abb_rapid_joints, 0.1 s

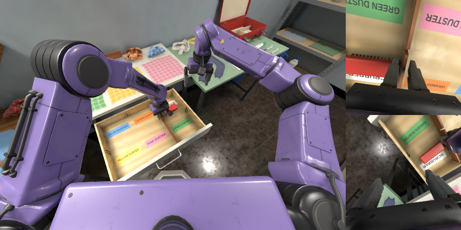R joints 97 32 95 84 52 124 -173, 552 -129 250, 0 0 -100, -5 100 0, 94. L joints 128 -13 19 93 -3 -39 73, 489 60 44, 0 0 -100, -50 86 0, 24. Torso joints 691. Base. Camera 118 -2 650, 53 -2 -85, -3 -100 0
T_ROB_R: MoveAbsJ [97.5,31.7,94.8,83.9,52.2,123.7,-172.8], vmax, fine, tool0;
T_ROB_R: g_MoveTo 93.8;
T_ROB_L: MoveAbsJ [127.7,-13.3,19.2,93.5,-2.9,-39.5,73.5], vmax, fine, tool0;
T_ROB_L: g_MoveTo 23.5;
Set_torso [690.9];
Set_base [0.0,0.0,0.0];

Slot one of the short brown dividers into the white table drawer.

T_ROB_L: MoveAbsJ [127.8,-13.1,19.3,93.4,-2.7,-40.0,73.5], vmax, fine, tool0;
Set_base [-0.1,0.0,0.0];
